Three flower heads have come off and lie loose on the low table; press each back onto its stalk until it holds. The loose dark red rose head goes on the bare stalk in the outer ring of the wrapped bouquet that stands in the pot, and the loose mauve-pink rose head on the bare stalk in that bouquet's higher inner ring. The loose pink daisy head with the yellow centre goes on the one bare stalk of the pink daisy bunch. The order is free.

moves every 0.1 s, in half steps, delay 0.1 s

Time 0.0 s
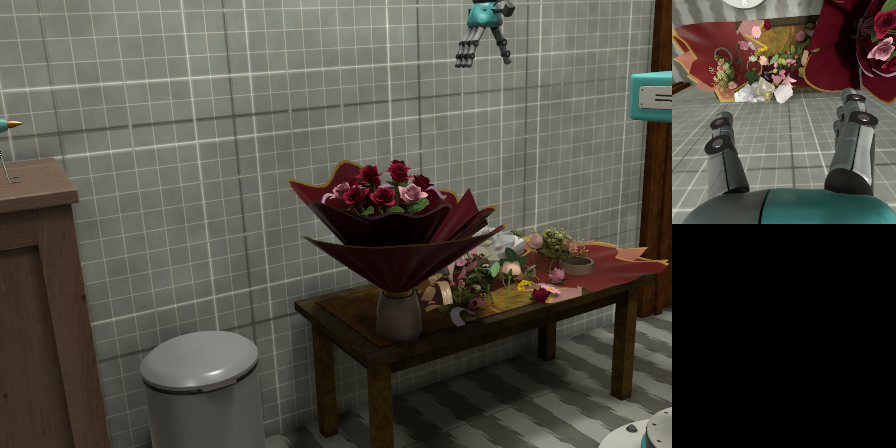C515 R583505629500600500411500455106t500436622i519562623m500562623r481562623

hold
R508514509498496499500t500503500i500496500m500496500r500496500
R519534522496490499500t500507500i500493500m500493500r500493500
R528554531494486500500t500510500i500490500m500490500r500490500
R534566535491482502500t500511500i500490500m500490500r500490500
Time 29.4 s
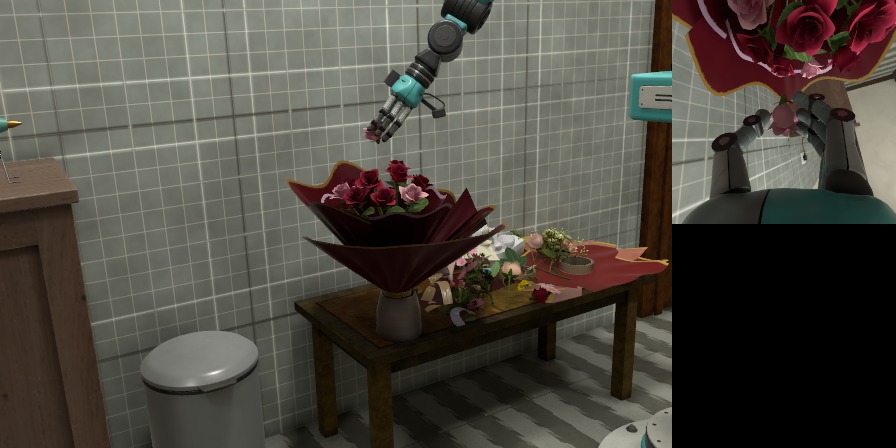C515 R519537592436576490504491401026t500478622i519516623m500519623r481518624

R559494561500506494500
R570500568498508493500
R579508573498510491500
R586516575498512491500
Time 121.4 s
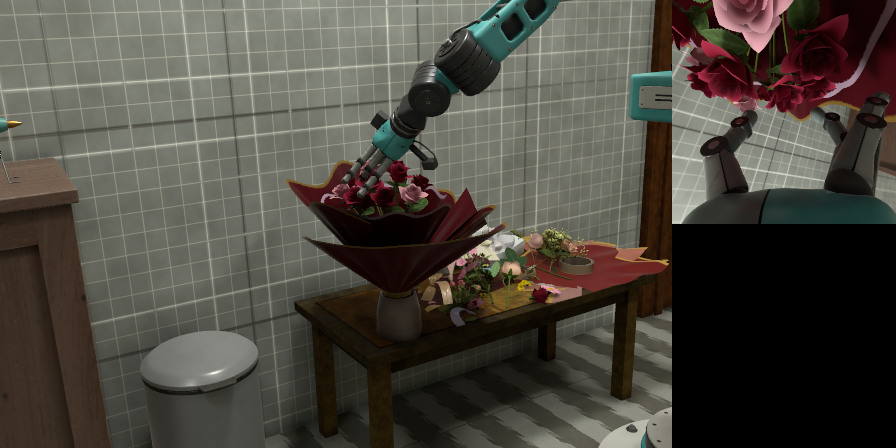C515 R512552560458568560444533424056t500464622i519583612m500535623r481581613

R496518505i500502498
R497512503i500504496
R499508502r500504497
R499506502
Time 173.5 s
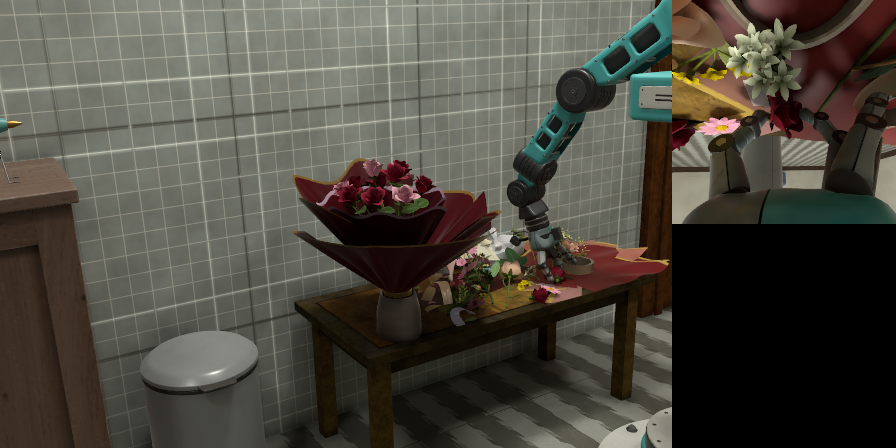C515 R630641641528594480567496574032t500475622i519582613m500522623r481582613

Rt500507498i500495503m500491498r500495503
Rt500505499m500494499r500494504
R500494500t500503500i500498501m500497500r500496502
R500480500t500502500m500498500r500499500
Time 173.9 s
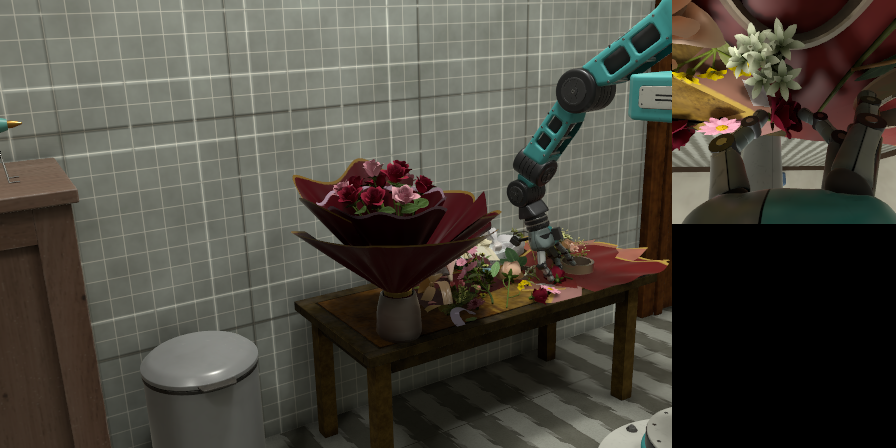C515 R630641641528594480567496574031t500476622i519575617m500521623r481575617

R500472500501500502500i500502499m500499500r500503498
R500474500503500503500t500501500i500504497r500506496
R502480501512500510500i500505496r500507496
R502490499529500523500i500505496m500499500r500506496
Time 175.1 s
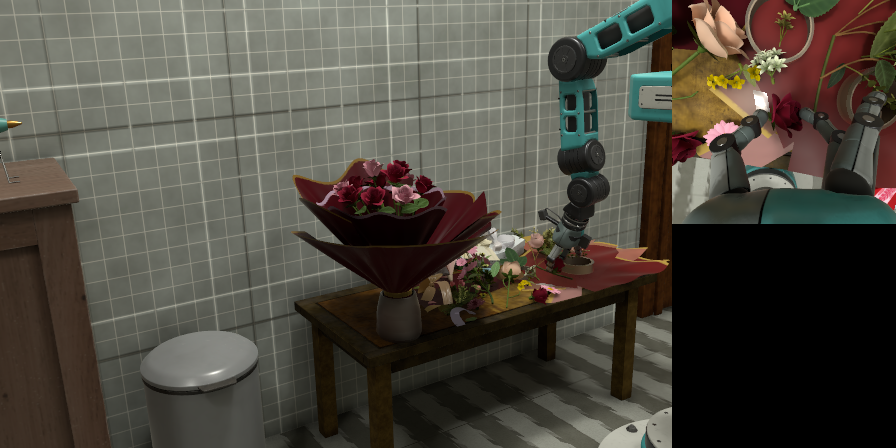C515 R630634641478589540573488567032t500475622i519581613m500523623r481584611

R502508499525500520500i500504497
R502516501514500510500
R500520500m500499500
R498520499
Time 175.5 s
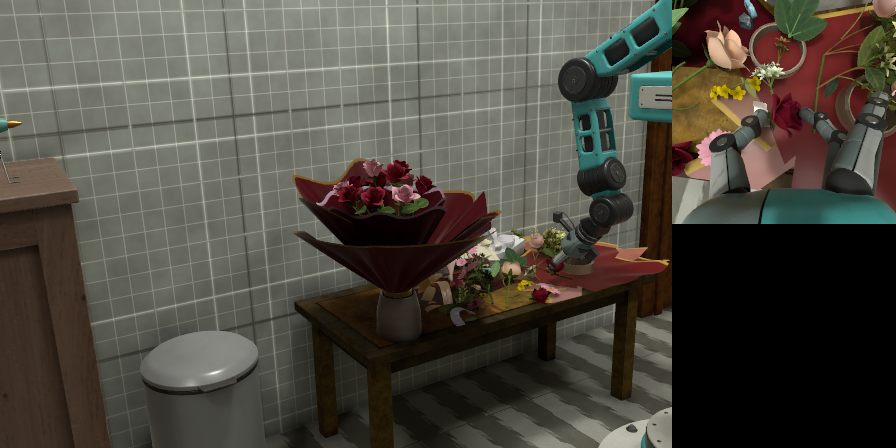C515 R631636641465575556576487564033t500475622i519583611m500523623r481583611

R500518500
R499514502
R500510500m500499499
R501506498
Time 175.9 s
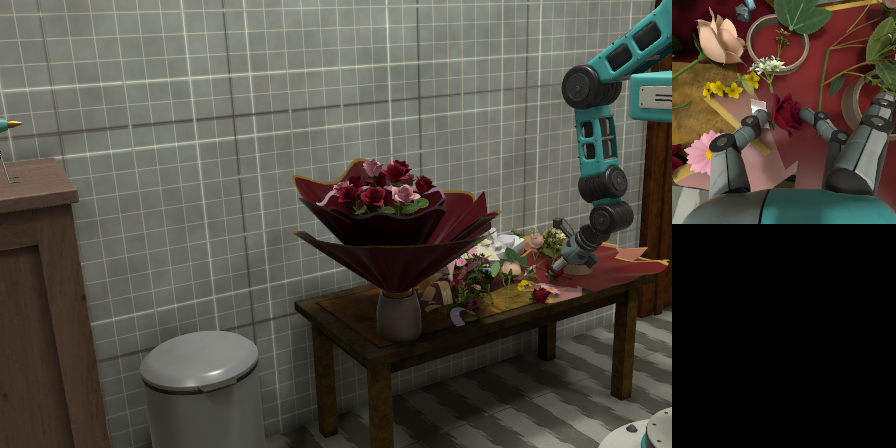C515 R630639641465575556576487564033t500475622i519585610m500523624r481583611

R501504498
R502502499
R503502497
R504502495
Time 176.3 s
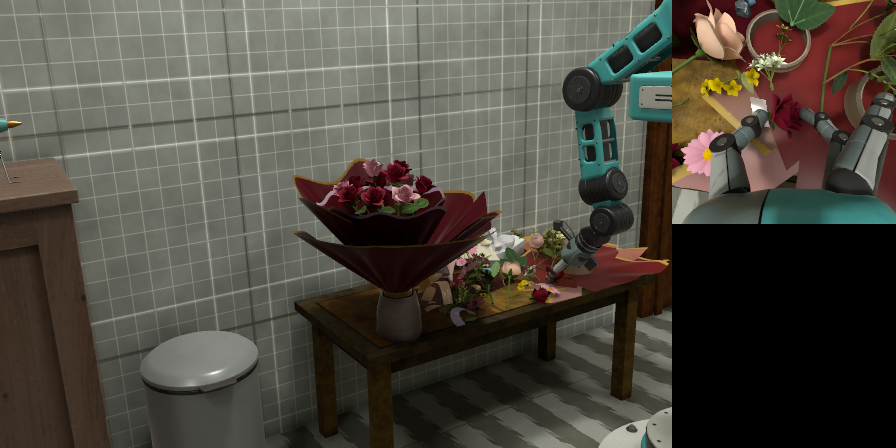C515 R631640641465575556576487564033t500475622i519585610m500523623r481583611

R504502495
R505502497m500498500
hold
R502500499
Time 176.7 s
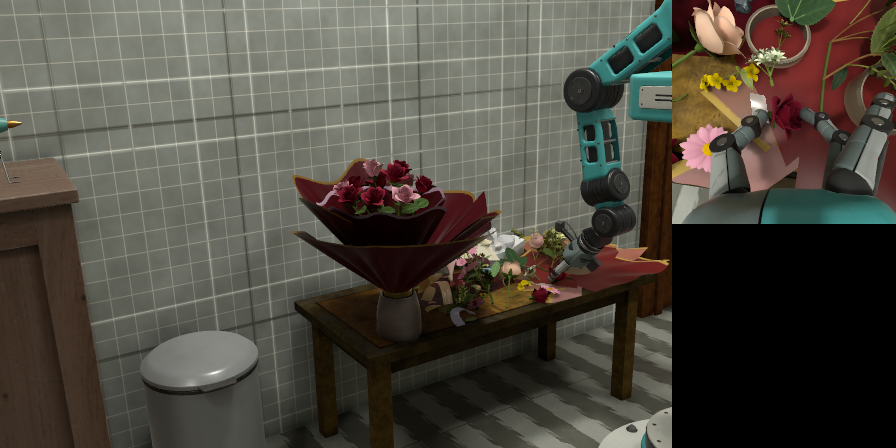C515 R632641640465575556576487564033t500475622i519585610m500523623r481583611

R501500498
hold
Rm500499500
hold
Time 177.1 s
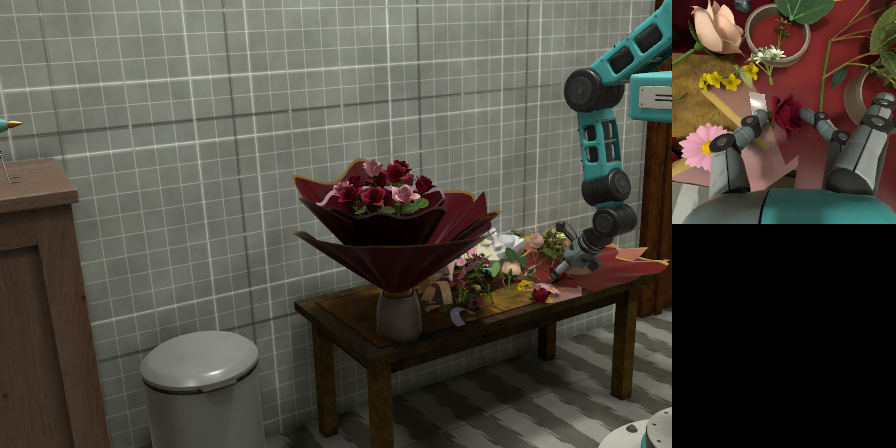C515 R632641640465575556576487564033t500475622i519585610m500523623r481583611

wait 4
Rm500499500r500501499
Rt500501500m500499500r500501500
Rt500499500m500501500
hold
Rt500498500m500502500r500501500
Rt500498500m500502500
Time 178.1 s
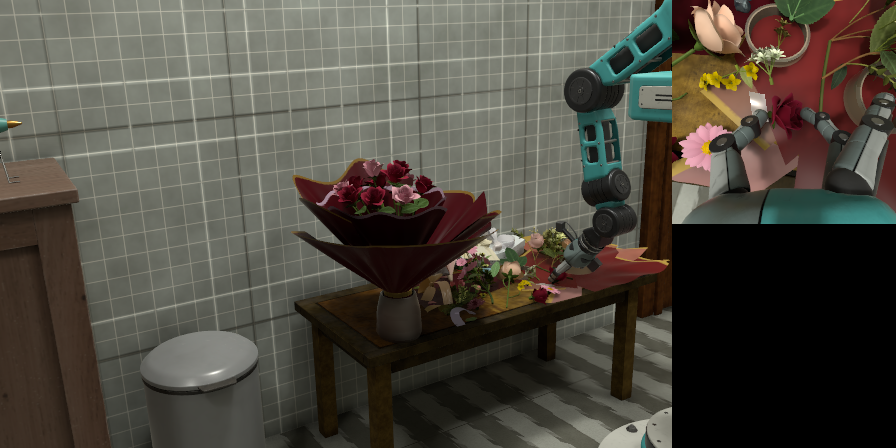C515 R632641640465575556576487564034t500475622i519585610m500524623r481583611

Rt500495500m500505500
Rt500492500m500508500r500501500
Rt500492500i500501499r500502498
Rr500503497
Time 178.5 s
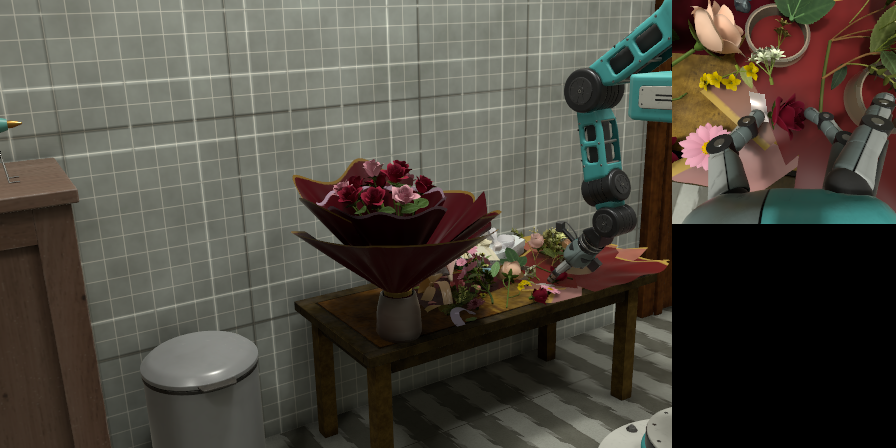C515 R632641640465575556576487564044t500470622i519585610m500529623r481583612

hold
Rr500502498
hold
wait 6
R501494498
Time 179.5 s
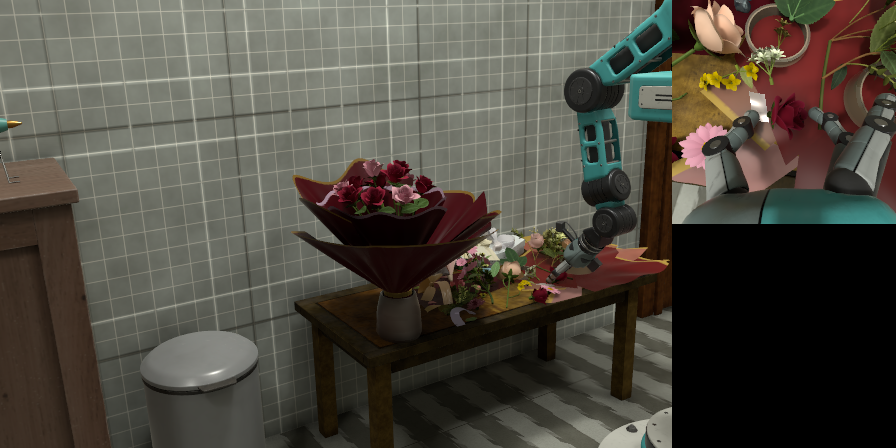C515 R632641640465575556576487564052t500466622i519586609m500533623r481586608

R503486497
R504476495
R504468493
R505460489
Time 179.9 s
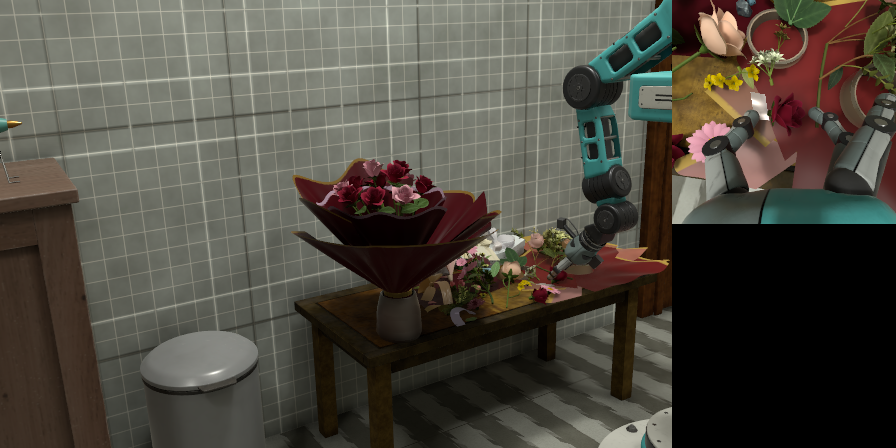C515 R632638639465575556576487564052t500466622i519586609m500533623r481586608

R507456490
R507462492
R504472493
R501486496
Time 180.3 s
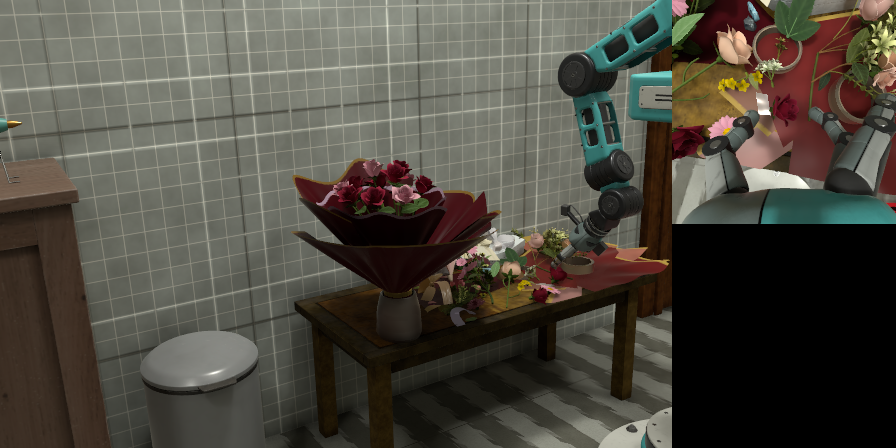C515 R634629637465575556575487564052t500466622i519586609m500533623r481586608

R501496498
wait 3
Rt500495501i500497503m500505501r500497503
Rt500486503i500490508m500514502r500490508
Rt500476501i500482512m500520501r500482512
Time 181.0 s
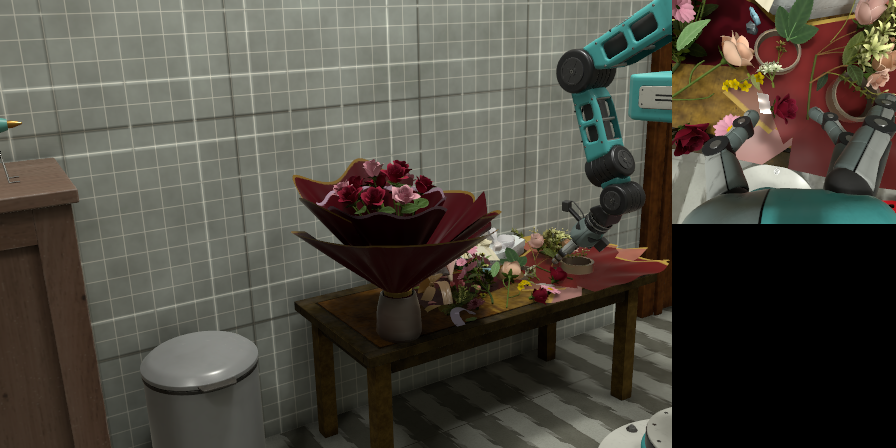C515 R634627636465575556575487564053t500465622i519586609m500533623r481586609

Rt500477500i500482512m500525499r500479513
Rt500481497i500484508
Rm500512498
hold
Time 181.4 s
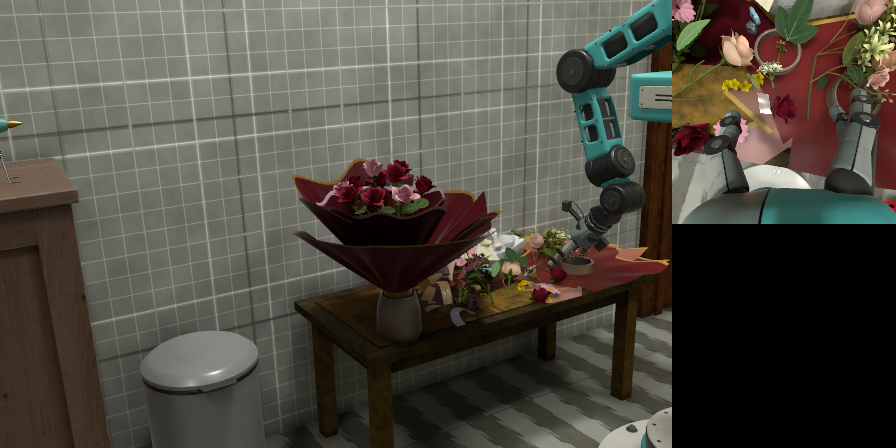C515 R634627636465575556575487564101t500442624i519568621m500558624r481567622

Rt500496499
R499500502499500498500t500500499i500498500m500499500r500498500
R502498509497490489500t500505500i500495500m500495500r500494500
R504496516494480479500t500509500i500492500m500491500r500491500
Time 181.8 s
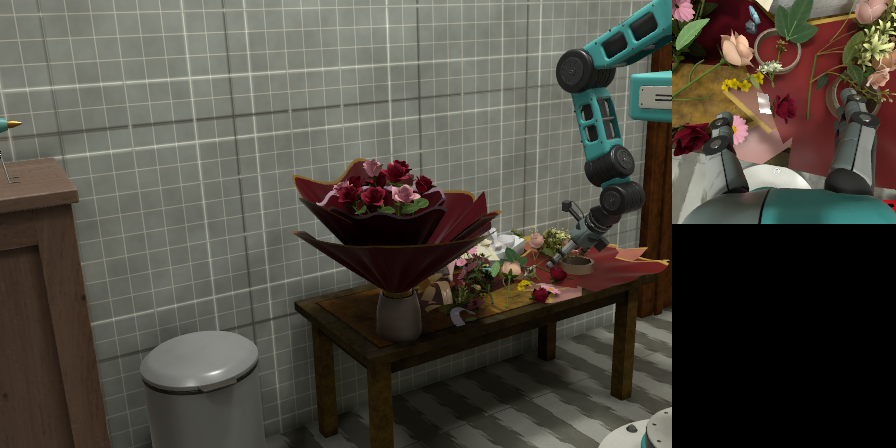C515 R634627636465575556575487564106t500437622i519562623m500562623r481563623

R505494518491472474500t500511500i500490500m500489500r500490500
R506492516489466472500t500510500i500489500m500489500r500490500
R506492516487460473500t500509500i500489500m500489500r500490500
R504492516486456475500t500507500i500488500m500489500r500490500
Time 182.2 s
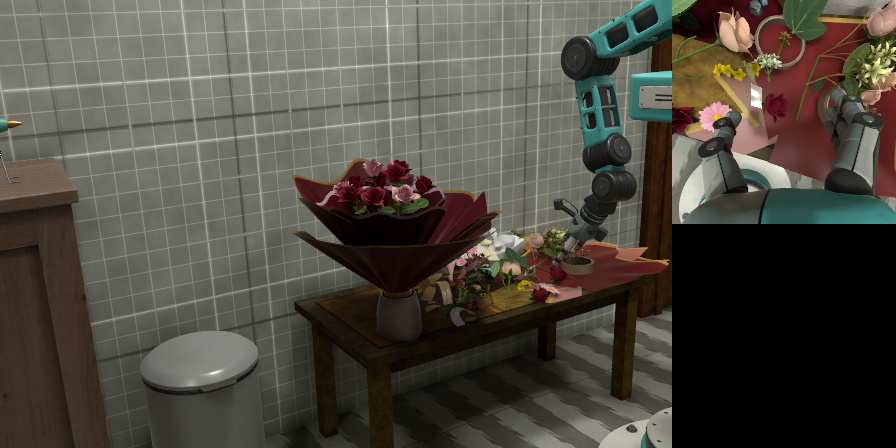C515 R635626639470584545558479579088t500447622i519551623m500551624r481551624

R502492513485452481500t500506500i500488500m500489500r500490500
R500492513486450485500t500506500i500488500m500489500r500490500
R500494513486448490500t500506500i500495500m500496500r500490500
R499498510489448495500t500508500i500495500m500496500r500496500
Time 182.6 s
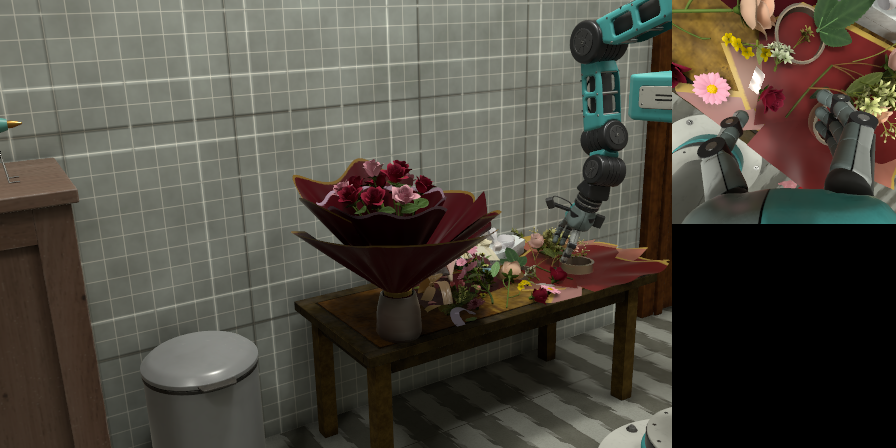C515 R636625642471592525522481596069t500454623i519538623m500538624r481540624

R501500511490446497500t500509500i500497500m500496500r500496500
R500500513491444502500t500503500i500499500m500500499r500500499
R501500511492446506500t500505499i500495499m500495499r500495499
R505500510494446507500t500498499i500499500m500499500r500499500
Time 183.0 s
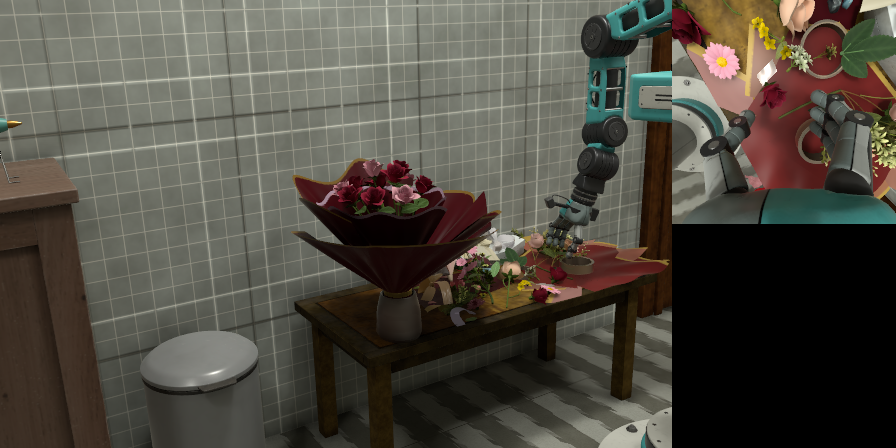C515 R636624644467594505481488598058t500461623i519534623m500534623r481534624

R507500510495446509500t500502499r500499500
R506502508497448512500m500499500r500499500
R507504506497454512500t500512498i500495499m500494499r500494499
R507508506499460512500t500501500i500501500m500499500r500499500
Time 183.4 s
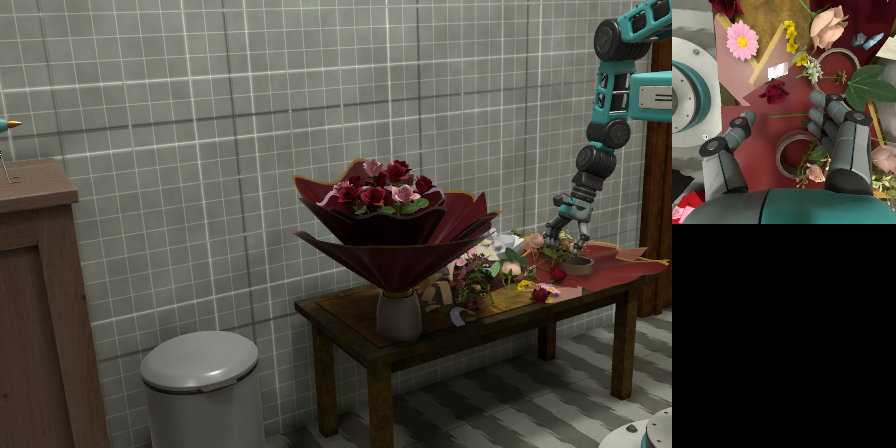C515 R637624646462592487444489582055t500462622i519532623m500533623r481533623

R503512503499468510500t500502500i500499500
R502516499500476508500i500502500r500503500
R499520498500482506500i500501500m500502500r500502500
R497522495501488504500
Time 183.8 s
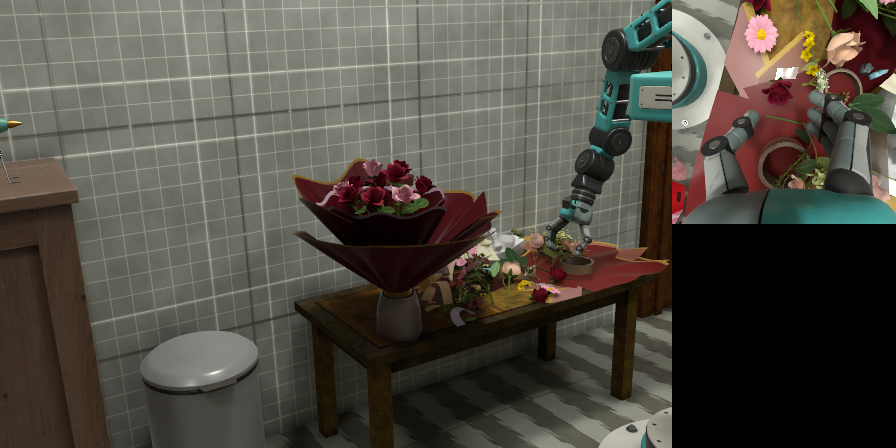C515 R638627646460588476426485566050t500466621i519531623m500531623r481531623

R495522494499492502500
R495520496
R495512494
hold
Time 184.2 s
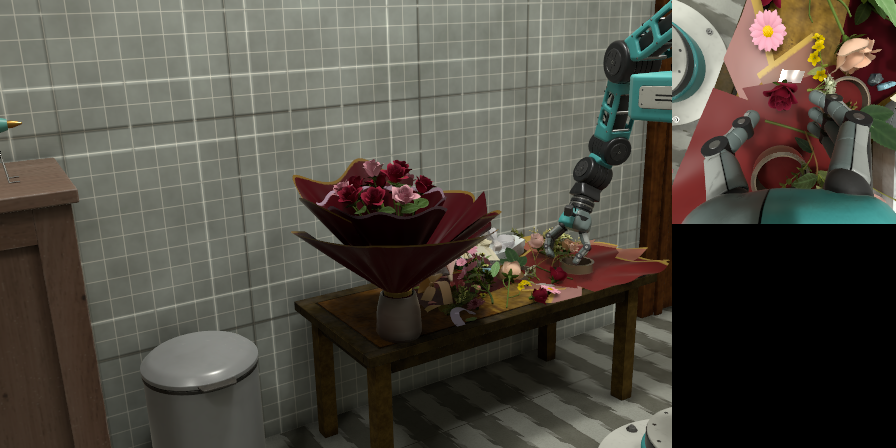C515 R637632645460588472422484561051t500466621i519532623m500532623r481532623

R500500500
hold
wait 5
R497510497502500499500
R493522494
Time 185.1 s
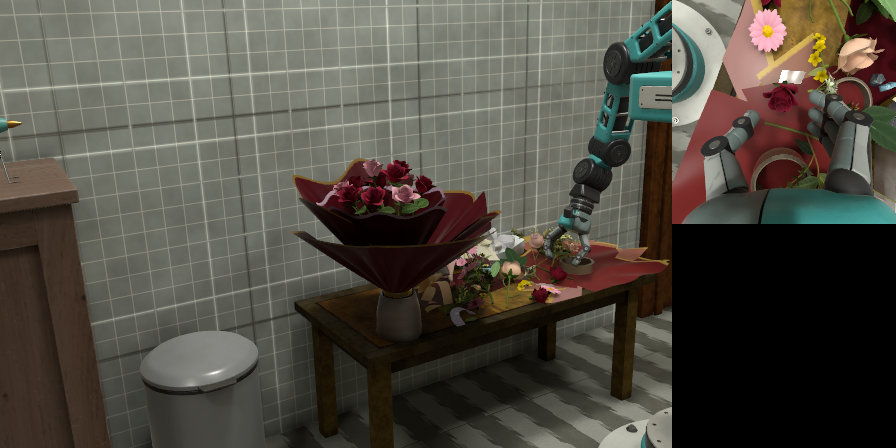C515 R636632645460588473422484561051t500466621i519532623m500533623r481532623

R492524491501502498500
R492522493
R491518495500500500500
R492512498
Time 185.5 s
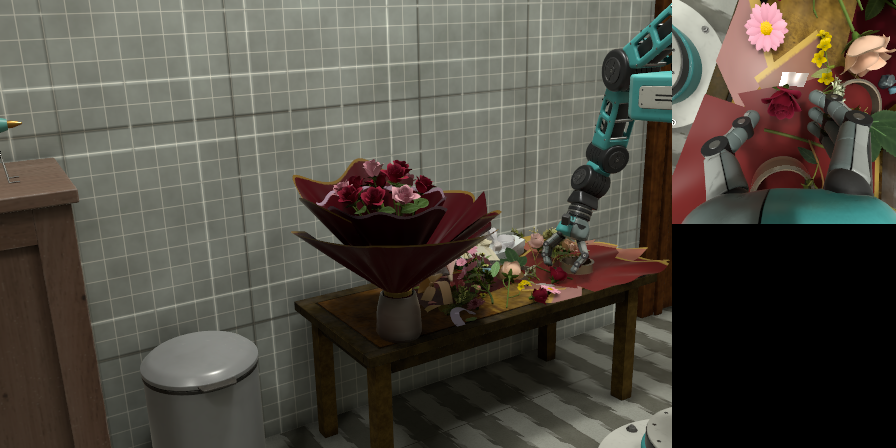C515 R635637644461588474423484561051t500466621i519532623m500533623r481532623

R495510496
hold
R500502500
hold
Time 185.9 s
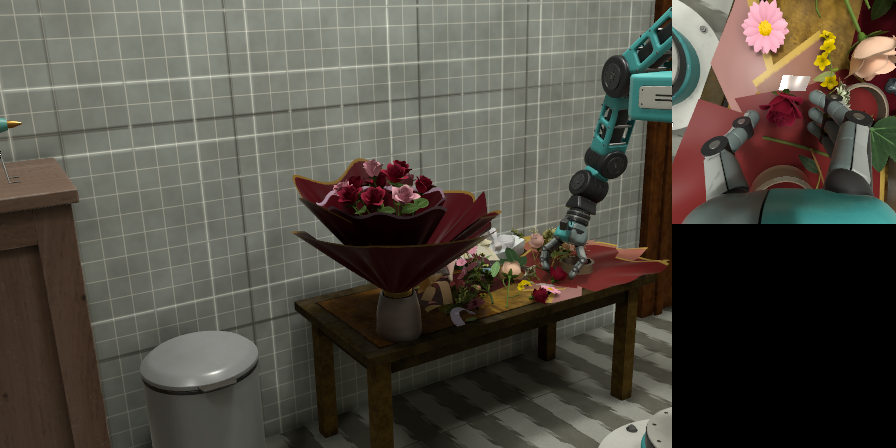C515 R634639643461588474422484561051t500466621i519532623m500533623r481532623

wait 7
Rt500503500i500497500m500497500r500497500
Rt500505500i500495500m500495500r500495500
hold
Rt500505500i500495500m500495500r500495500
Rt500505500i500496500m500495500r500495500
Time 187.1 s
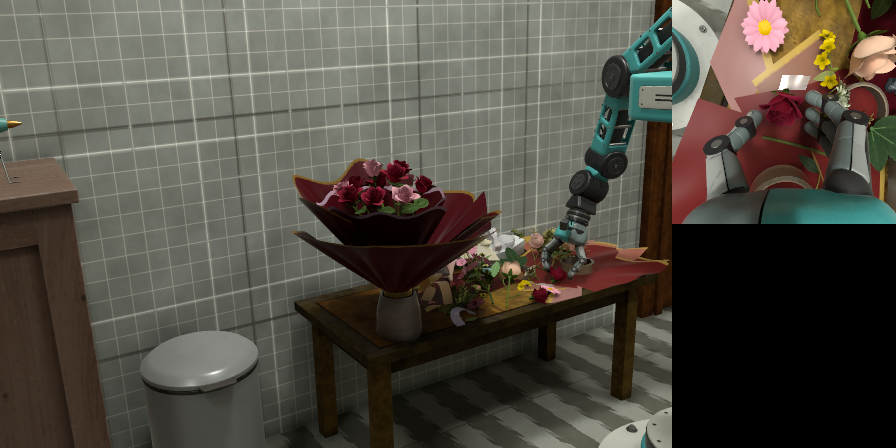C515 R634639643461588474422484561044t500470621i519528623m500529623r481528623

Rt500501500i500499500m500499500r500499500
Rt500505500i500498500m500498500r500498500
Rt500507499i500497500m500497500r500497500
hold
Rt500507498i500495499m500495499r500496499
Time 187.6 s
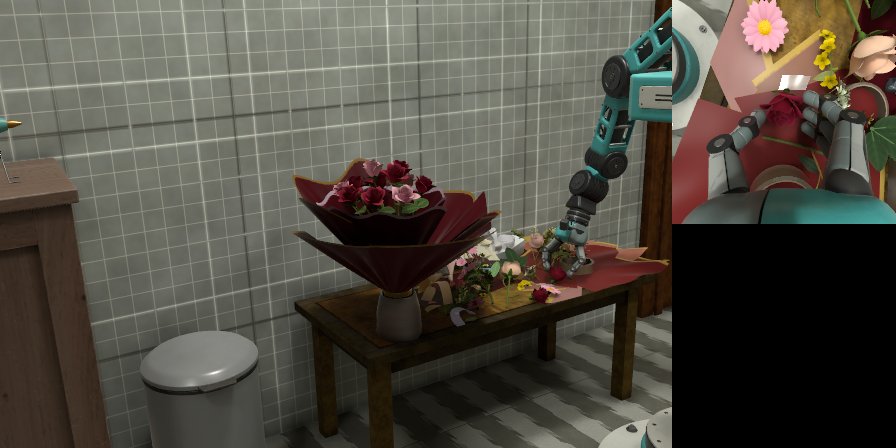C515 R634639643461588474422484561038t500473622i519526623m500526623r481524623

Ri500494499m500494499
Rt500506499
Rr500499500
Rt500505499i500496499
hold
Rt500504499i500498499m500497499r500501500
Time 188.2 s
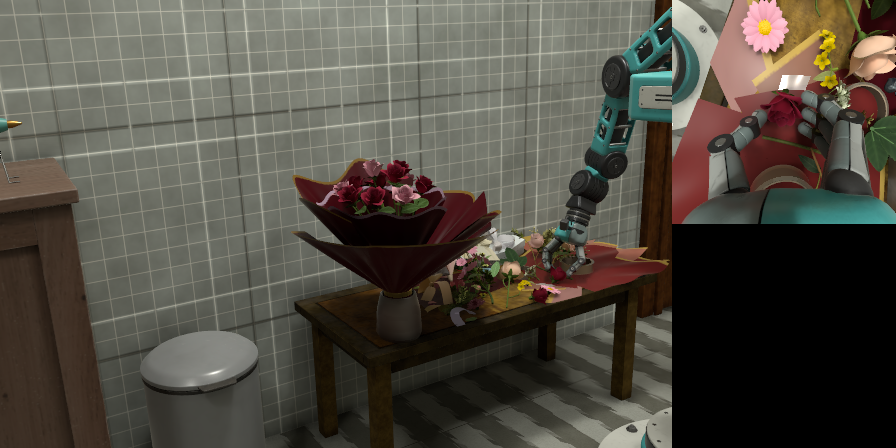C515 R634639643461588474422484561035t500474621i519524623m500525623r481521622

Rt500503500i500498500
Rt500502500i500499500m500498500
hold
hold
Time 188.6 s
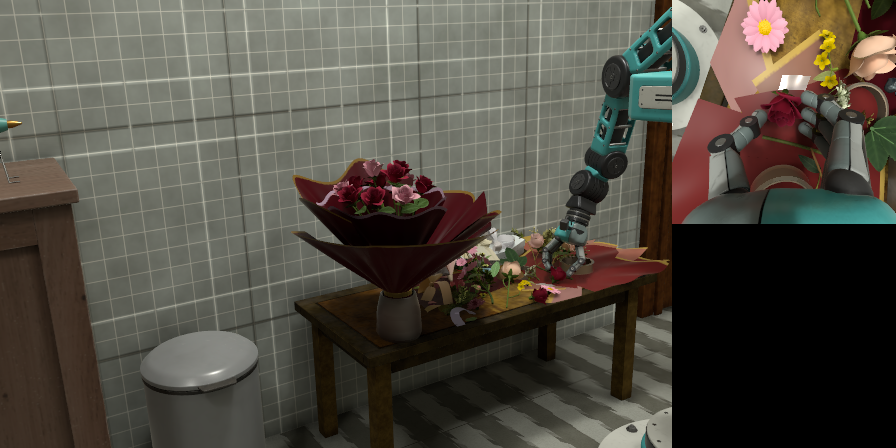C515 R634639643461588474422484561035t500474622i519524623m500525623r481522622

hold
hold
Rt500505499i500497500m500496499r500499500
Rt500507499i500496500m500495499r500498500
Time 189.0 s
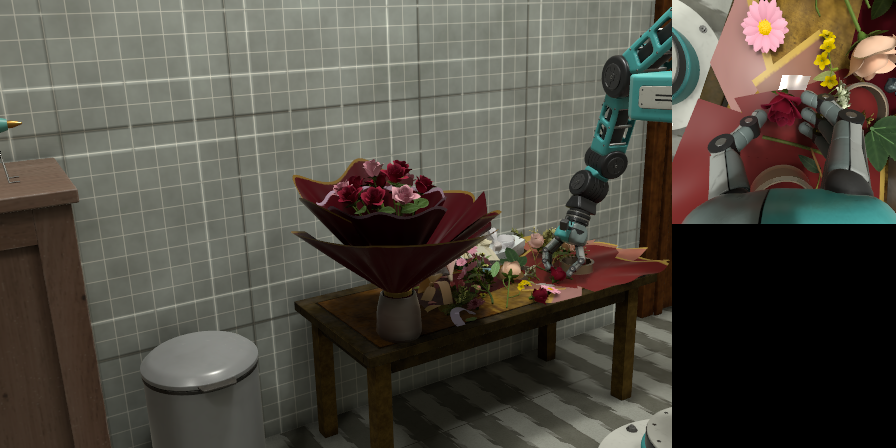C515 R634639643461588474422484561035t500474622i519524623m500525623r481522622

R498496499
R498486499t500507498m500495499r500498500
R499474502i500496499m500494499
R499468504
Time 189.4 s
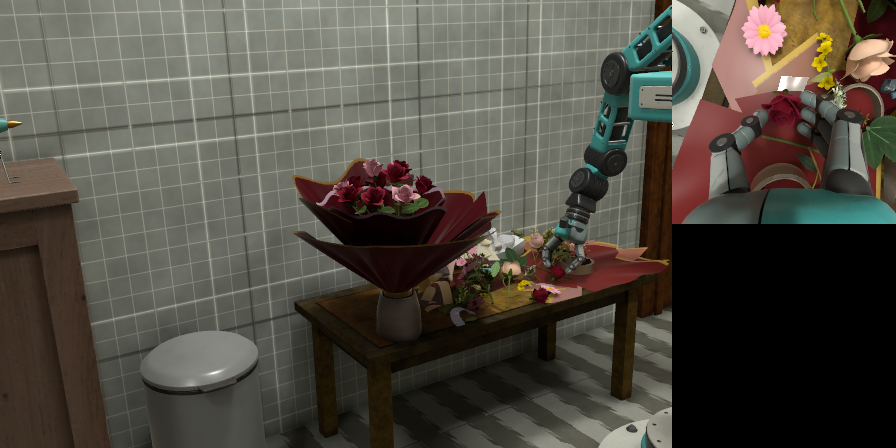C515 R634637643461588474422484561033t500476622i519523623m500524623r481520622

R498464506t500505499
R498456508500498500500t500504499m500495499
R497450510
R495442511502496499500
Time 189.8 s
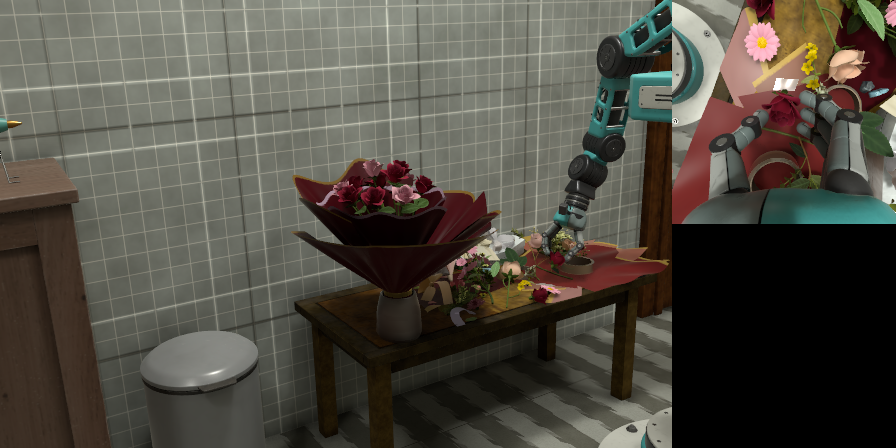C515 R633628644461588474422483560033t500476621i519522623m500524623r481520622

R490434514504494499500i500498500
R487426515504492499500m500496500
R482418518504490499500t500503500r500501501
R475410520509486498500
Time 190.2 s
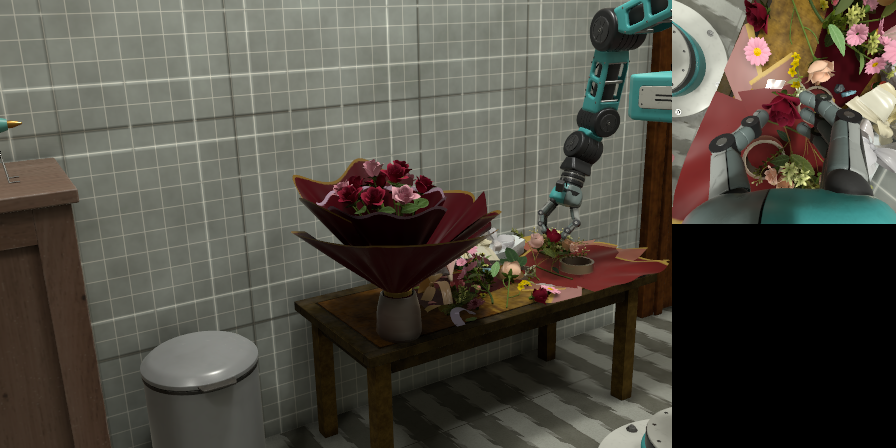C515 R631612648463589475419482556032t500476621i519522623m500523623r481520622

R467404522513480498500i500499500m500498500
R455398524517474499500t500502500r500501500
R442392527520468497500
R425384528524462497500t500501500
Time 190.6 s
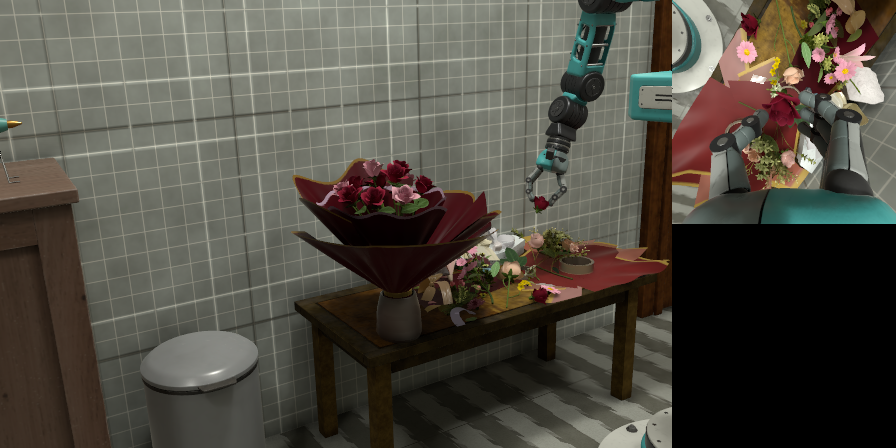C515 R622591653467592480411477539032t500476622i519522623m500523624r481521623

R408380523530456496500i500500499m500499499
R394380515532450497500r500501500
R380376503534446497500i500501500
R368374489536442498500t500501499i500500501
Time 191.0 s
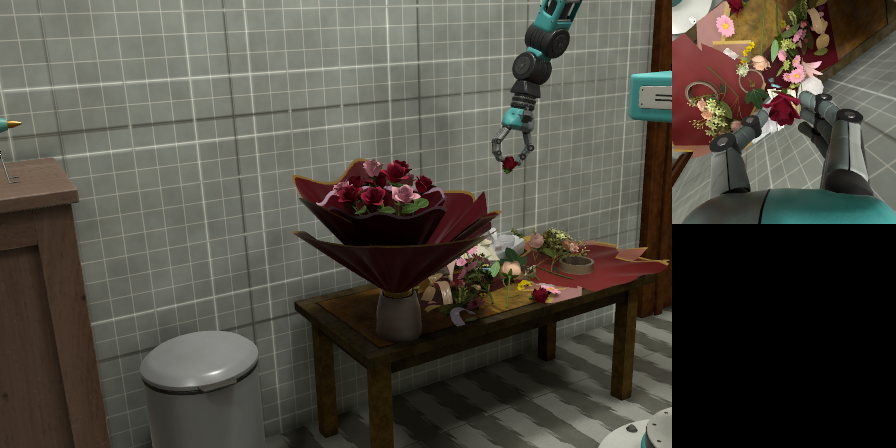C515 R601564657475596492403474500033t500475622i519522623m500523623r481522623

R361376468537440496500
R360384445535440496500t500502499i500499500m500498500r500499500
R367400426531440494500i500498500m500497500
R371412406529440492500t500504499i500498499
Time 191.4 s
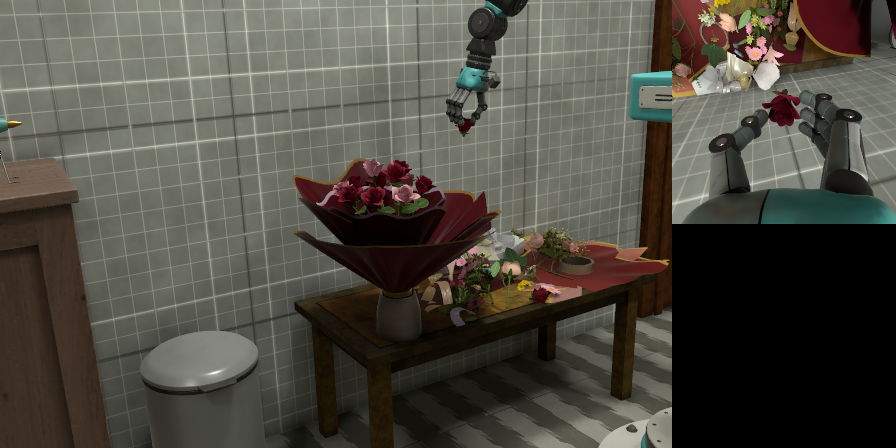C515 R571537648477597507415483451033t500476622i519522623m500523623r481522623

R385432394526444491500i500498499
R393450381524444490500r500499500
R406468381522448490500t500503500i500499500
R412482379520450487500t500502500
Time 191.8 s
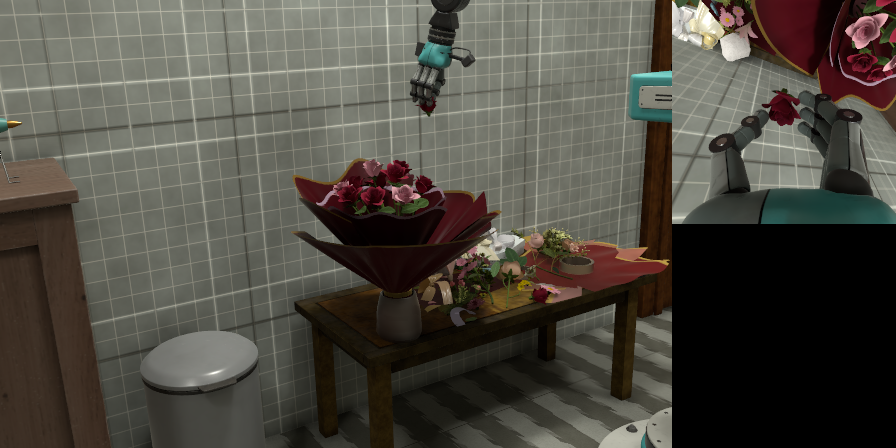C515 R546524623479596516444501417032t500476621i519522623m500523623r481521623

R419494385518456487500
R423502394518462489500t500501500m500498500r500501500
R425510401516466488500
R428516410514472489500i500499500
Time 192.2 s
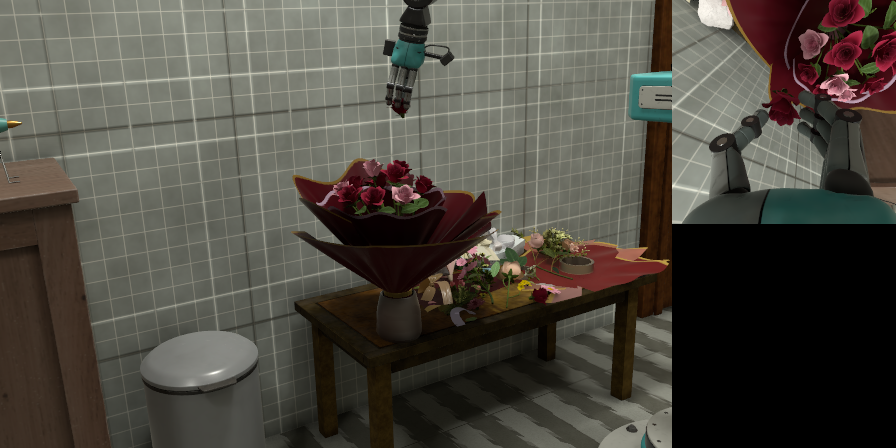C515 R529522599481595523474518405032t500476622i519522623m500523623r481521623

R430520419510476493500i500501500
R437524432507482496500m500499499
R445528438505488497500
R457532448503492497500t500501500i500499500
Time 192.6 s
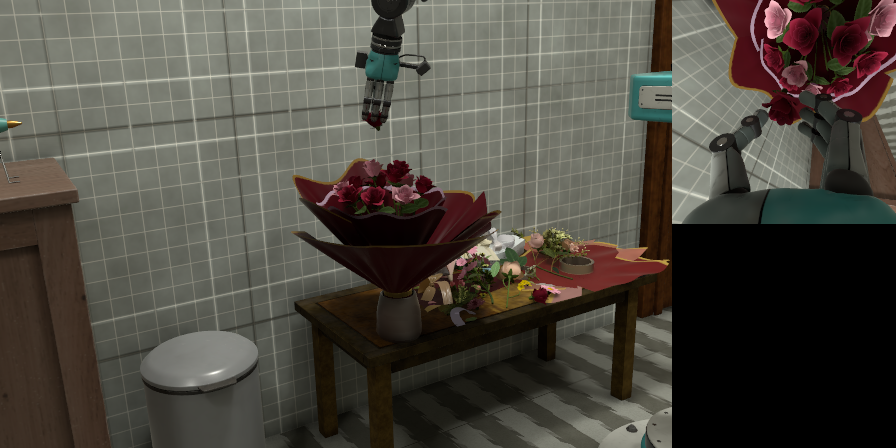C515 R514527581482595527491526404032t500476622i519522623m500523623r481521623

R467534455501494498500
R477534464498496499500m500498500
R484536470
R489534480498498501500
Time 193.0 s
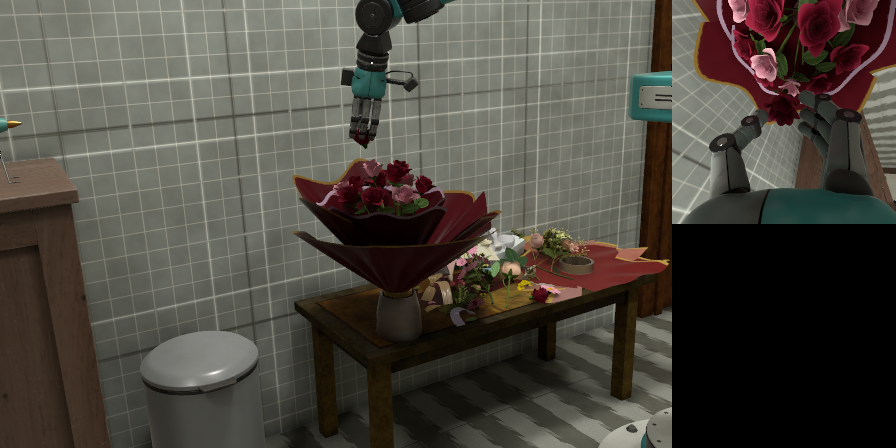C515 R508534572483595526495526404033t500475622i519522623m500523623r481521623

R494534486m500499500
R498532491
R502532494
R502528499498500499500
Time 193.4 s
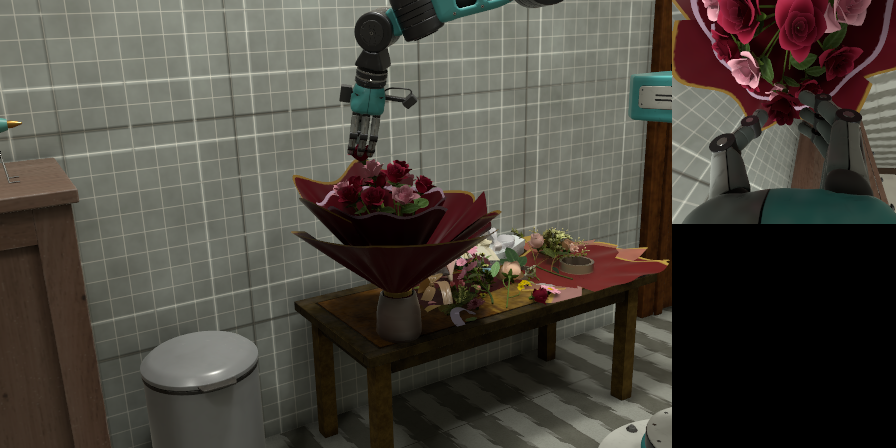C515 R507542569482595525496525403033t500475622i519522623m500523623r481521623

R504522499
R502510501
hold
hold
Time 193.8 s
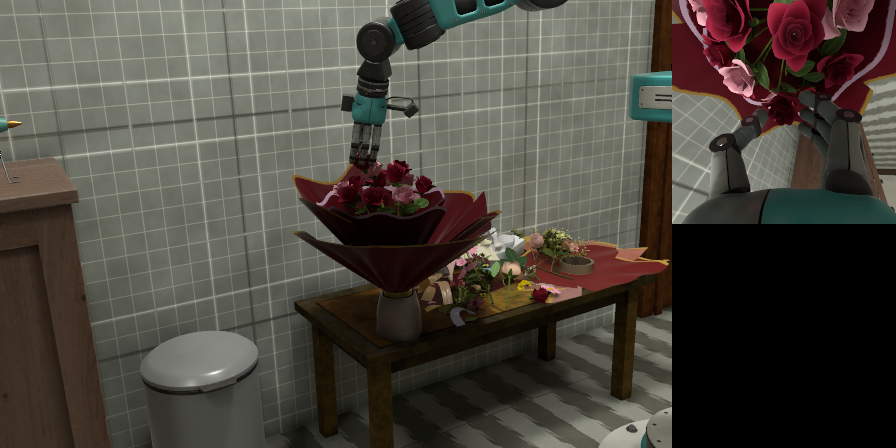C515 R507546569483595524496524403033t500475622i519522623m500523623r481521623

hold
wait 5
R502510501
R504518501
R504520501
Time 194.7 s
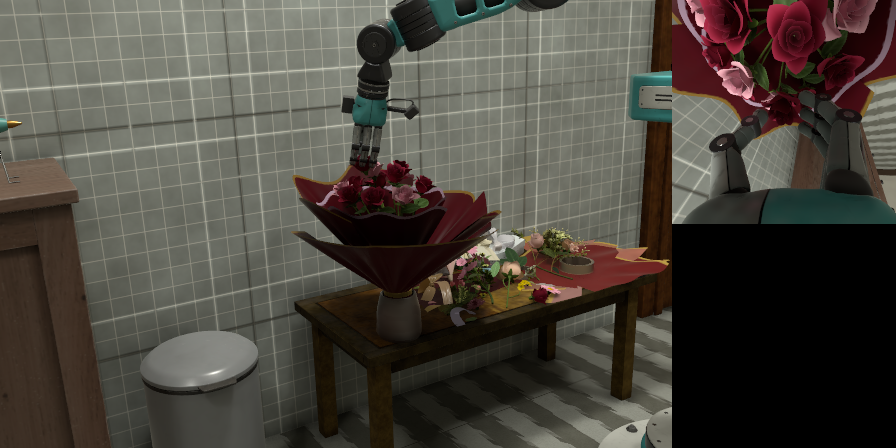C515 R508547569483595524496524403033t500475622i519522623m500523623r481521623

R504516501
R503512503
R501506502
R500504500
